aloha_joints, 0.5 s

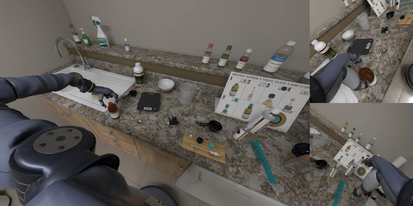R joints 60 92 -54 120 83 -34 18, 520 -341 1205, 37 21 -91, 87 27 41, 96, tips 15 -12 123, 21 106 124, 4 106 125, -13 107 122, -28 104 102. L joints 61 110 -84 97 137 -48 -51, 345 540 1047, -7 -20 -98, -94 34 0, 54, tips 15 -13 124, 24 -81 125, 6 -81 125, -10 -40 66, -22 -39 60. Torso joints 803. Base. Head 34 45. Camera 118 46 1517, 59 40 -71, 56 -83 0
[1.066, 1.915, -1.463, 1.700, 2.385, -0.831, -0.894, 0.56, 0.015, -0.013, 0.124, 0.024, -0.081, 0.125, 0.006, -0.081, 0.125, -0.010, -0.040, 0.066, -0.022, -0.039, 0.060, 1.053, 1.598, -0.945, 2.094, 1.445, -0.596, 0.310, 1.00, 0.015, -0.012, 0.123, 0.021, 0.106, 0.124, 0.004, 0.106, 0.125, -0.013, 0.107, 0.122, -0.028, 0.104, 0.102, 0.803, 0.000, 0.000, 0.000, 0.593, 0.784]

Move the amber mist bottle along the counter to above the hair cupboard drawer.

[1.066, 1.916, -1.462, 1.701, 2.384, -0.831, -0.893, 0.40, 0.015, -0.020, 0.124, 0.024, -0.072, 0.125, 0.006, -0.072, 0.125, -0.011, -0.040, 0.066, -0.021, -0.039, 0.060, 1.053, 1.599, -0.945, 2.094, 1.445, -0.595, 0.310, 1.00, 0.015, -0.012, 0.123, 0.021, 0.106, 0.124, 0.004, 0.106, 0.125, -0.013, 0.107, 0.122, -0.028, 0.104, 0.102, 0.803, 0.000, 0.000, 0.000, 0.592, 0.783]
